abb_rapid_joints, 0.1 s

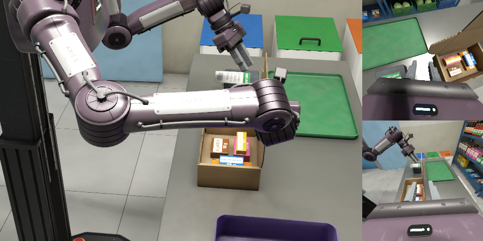R joints 55 52 -52 74 -71 45 21, 546 -168 301, 1 94 -34, 100 -1 0, 30. L joints 1 11 15 115 -82 -59 56, 501 213 192, 56 -24 -79, -37 -93 2, 30. Torso joints 891. Base. Camera 456 -1210 944, -9 83 -56, 99 10 0
T_ROB_R: MoveAbsJ [54.7,51.5,-52.2,73.8,-70.8,44.6,20.6], vmax, fine, tool0;
T_ROB_R: g_MoveTo 29.9;
T_ROB_L: MoveAbsJ [1.3,10.8,14.8,114.9,-82.0,-58.5,56.2], vmax, fine, tool0;
T_ROB_L: g_MoveTo 29.9;
Set_torso [891.1];
Set_base [0.0,0.0,0.0];

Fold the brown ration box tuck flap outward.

T_ROB_R: MoveAbsJ [54.8,51.6,-52.3,73.6,-70.9,44.8,20.4], vmax, fine, tool0;
T_ROB_L: MoveAbsJ [3.2,15.1,13.2,112.9,-83.9,-52.7,57.6], vmax, fine, tool0;
Set_base [0.0,0.1,0.0];
